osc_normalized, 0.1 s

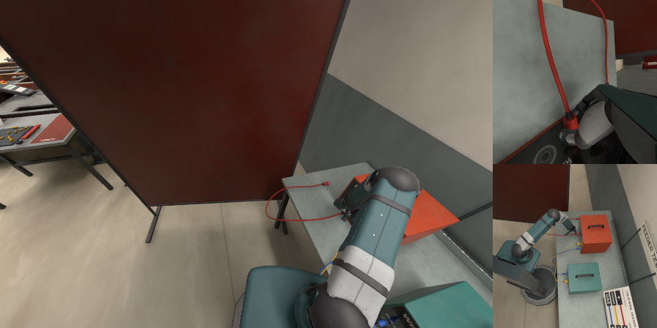R 568 -286 864, -3 -64 -77, 75 49 -44, 21, tips 18 22 124, 15 72 125, 6 44 65. Base. Camera 18 188 1749, 67 13 -73, 19 -98 0

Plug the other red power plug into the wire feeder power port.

[0.001, 0.029, 0.041, 0.000, 0.000, 0.000, 0.57, -0.002, 0.006, -0.005, 0.000, 0.000, 0.000, 0.000, 0.000, 0.000, 0.000, 0.000, 0.000]
